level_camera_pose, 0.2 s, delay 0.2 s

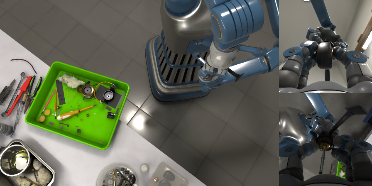R 221 543 283, 22 96 16, -34 23 -91, 26, tips 0 -25 108, 16 23 109, -15 23 110. L 228 589 293, -19 -98 -8, -77 20 -60, 23, tips 0 23 115, 15 -22 117, -15 -22 117. Camera 901, 0 95 31, 100 0 0
R555636321522596516466523409026t500500500i500500500m500500500 L557647323481402492423520440023t500500500i500500500m500500500

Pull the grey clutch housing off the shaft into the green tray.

R555636321522596516466523409019t500504500i499496500m500496500 L557647323481402492423520440007t500484491i493512494m509513493
